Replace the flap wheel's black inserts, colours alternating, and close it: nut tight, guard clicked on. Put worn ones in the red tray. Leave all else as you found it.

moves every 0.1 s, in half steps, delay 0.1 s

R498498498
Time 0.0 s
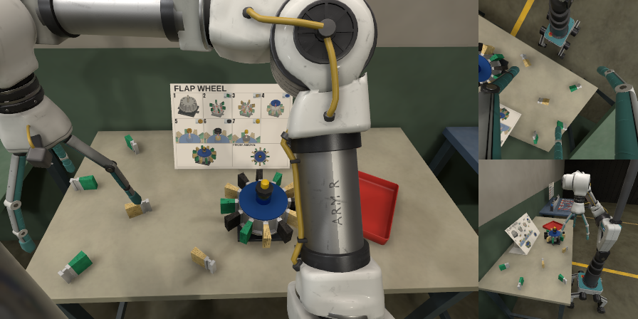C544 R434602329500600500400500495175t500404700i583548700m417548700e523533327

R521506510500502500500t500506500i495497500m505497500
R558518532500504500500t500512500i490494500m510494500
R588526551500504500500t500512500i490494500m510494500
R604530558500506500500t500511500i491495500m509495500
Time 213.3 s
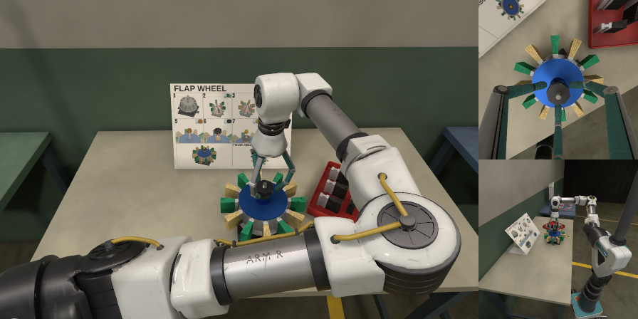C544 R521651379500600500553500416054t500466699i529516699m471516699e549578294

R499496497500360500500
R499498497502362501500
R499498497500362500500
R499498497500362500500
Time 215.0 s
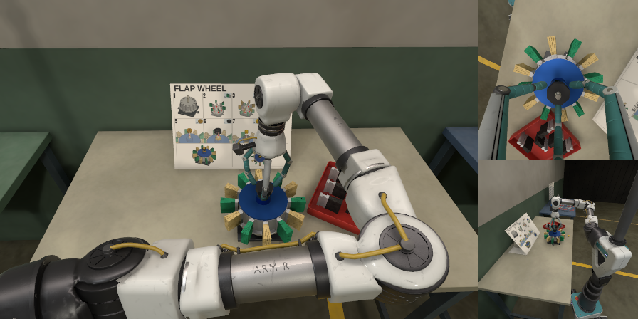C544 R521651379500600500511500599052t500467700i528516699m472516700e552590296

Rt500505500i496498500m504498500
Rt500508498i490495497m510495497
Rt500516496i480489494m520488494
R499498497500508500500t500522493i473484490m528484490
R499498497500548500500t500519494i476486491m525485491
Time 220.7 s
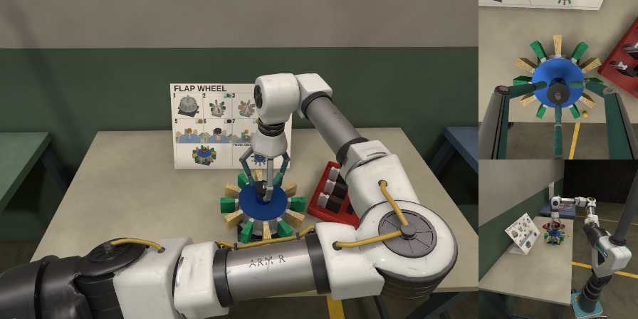C544 R521651379500600500589500454054t500466700i529516699m471517700e551582295

R499498497500362500500
R497498497500364500500e506526507
R497496497500364500500
R499496497500370500500
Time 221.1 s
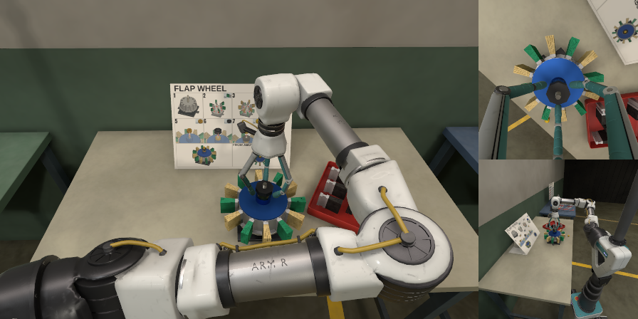C544 R521651379500600500588500547054t500466700i529516699m471517700e552586295

R499498497500410500500
R498498499500454500500
hold
R499496497500498500500
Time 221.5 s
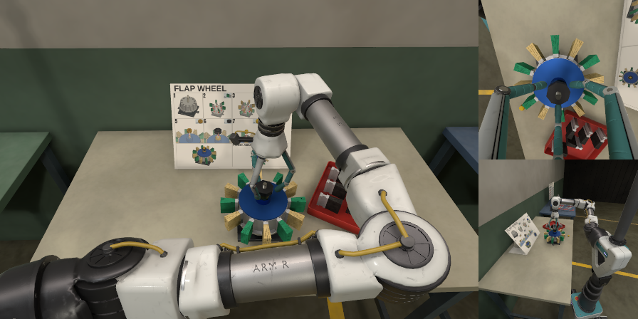C544 R521652379500600500555500583054t500466700i529516699m471517700e552589296

hold
hold
hold
Rt500506500i495497500m505497500
Ri491495500m509495500
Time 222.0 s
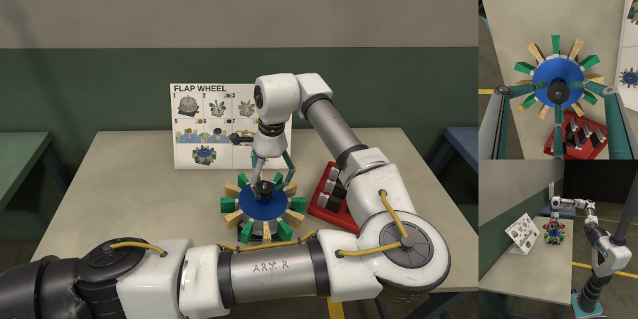C544 R521651379500600500554500584054t500466700i529516699m471517700e552589296

Rt500506500i496498500m504498500
Rt500502500
Rt500515496i484491495m516491495
Rt500527491i467481487m533481487
Rt500536486i457475479m543475479
Rt500534487i458475480m541477480
R498496499500524500500t500532488m540478481
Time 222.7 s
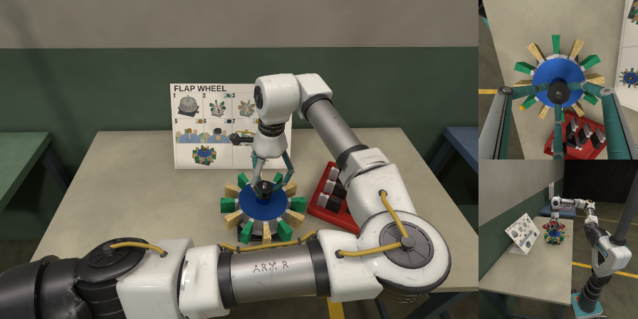C544 R521651379500600500554500584041t500473699i524514699m477513699e552589296

R498496499500568500500t500532488i458475480m541478481
R497496501500608500500t500533488i457475479m542477480e498492499
R498496499500628500500
R498496499500632500500t500534488i456474479m543477480
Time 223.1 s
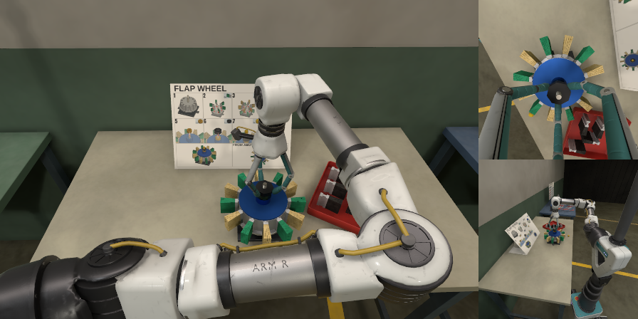C544 R521652379500600500573500568040t500474698i524514699m477513699e552587295

R498496499500632500500
R500496500500634500500e497482497
R500496500501634498500
R500496500501632498500
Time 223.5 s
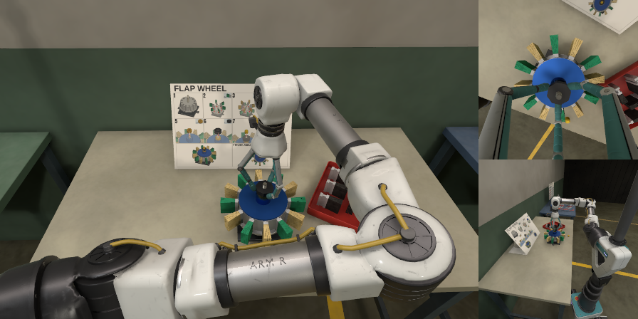C544 R521652379500600500600500494040t500474698i524514699m477513699e551584295

R501496498500632500500
R501496498500632500500e493480495
R501496498500634500500t500533488i457474479m543478480
R501496498501632498500
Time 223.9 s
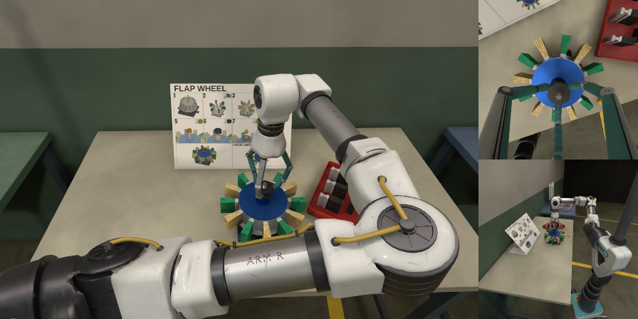C544 R521652379500600500555500416040t500474698i524514699m477513699e550579294

R501496496501632498500
R500496496500632500500e489470496
R500496496500634500500i456474478
R500496496500634500500
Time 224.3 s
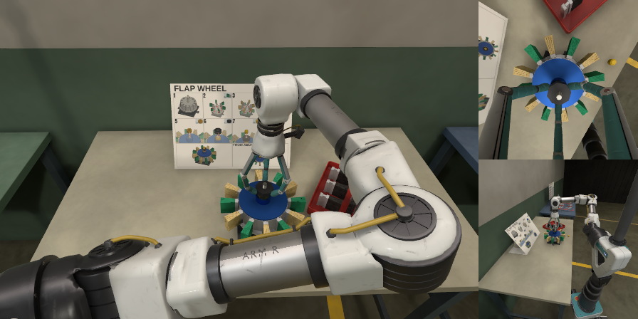C544 R521652379500600500486500401040t500474698i524514699m477513699e548574294

R500496496501632498500e486466497
R498496495501622498500
R498496495500606500500
R498496495500590500500
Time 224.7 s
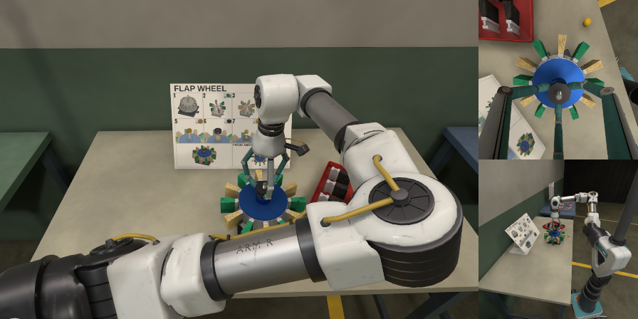C544 R521652379500600500413500451040t500474698i524513699m478514699e545568294

R498496495500582500500i454476479
R497496492500580500500i453478478m540475480
R497496492500582500500i451480478m538473480e487476501
R496496490500582500500i449482478m535472481
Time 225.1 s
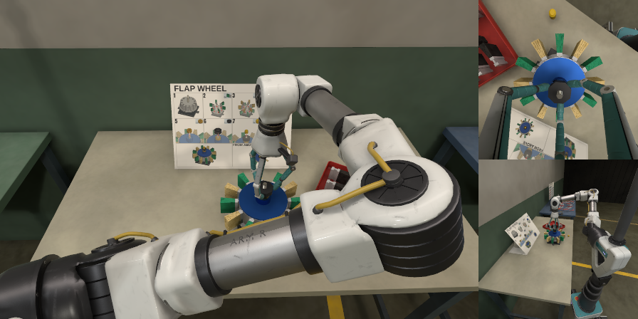C544 R521652380500600500400500497041t500474698i528511699m482516698e542562294

R495496491500582500500
R493496491500566500500i448484478m534470481
R493496491500542500500
Rt501533488i446487477m533465481
